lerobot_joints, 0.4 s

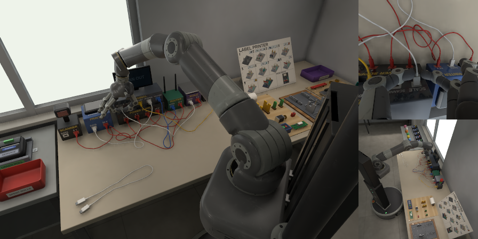R joints 35 64 22 56 -30 69 -89, 753 -259 105, 12 14 -98, 62 76 19, 13, tips 0 -20 158, 30 106 171, 0 16 160, -30 105 171. Torso joints 799. Base. Camera 53 461 816, 36 -69 -63, -90 -44 -2
{"j1.pos": 34.8, "j2.pos": 64.0, "j3.pos": 22.4, "j4.pos": 56.4, "j5.pos": -30.4, "j6.pos": 69.4, "j7.pos": -89.1, "grip.pos": 8, "thumb_x.pos": 0.0, "thumb_y.pos": -20.0, "thumb_z.pos": 158.3, "index_x.pos": 30.3, "index_y.pos": 106.1, "index_z.pos": 170.7, "middle_x.pos": 0.0, "middle_y.pos": 15.9, "middle_z.pos": 160.3, "ring_x.pos": -30.3, "ring_y.pos": 104.6, "ring_z.pos": 171.4, "t1.pos": 798.7, "forward.pos": 0.0, "left.pos": 0.0, "turn_left.pos": 0.0}

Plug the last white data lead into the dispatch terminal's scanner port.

{"j1.pos": 35.4, "j2.pos": 61.5, "j3.pos": 22.8, "j4.pos": 60.1, "j5.pos": -29.9, "j6.pos": 68.2, "j7.pos": -88.6, "grip.pos": 14, "thumb_x.pos": 0.0, "thumb_y.pos": -24.0, "thumb_z.pos": 158.2, "index_x.pos": 30.3, "index_y.pos": 123.4, "index_z.pos": 157.7, "middle_x.pos": 0.0, "middle_y.pos": 22.1, "middle_z.pos": 160.4, "ring_x.pos": -30.3, "ring_y.pos": 124.3, "ring_z.pos": 157.7, "t1.pos": 798.9, "forward.pos": -0.1, "left.pos": 0.0, "turn_left.pos": 0.0}
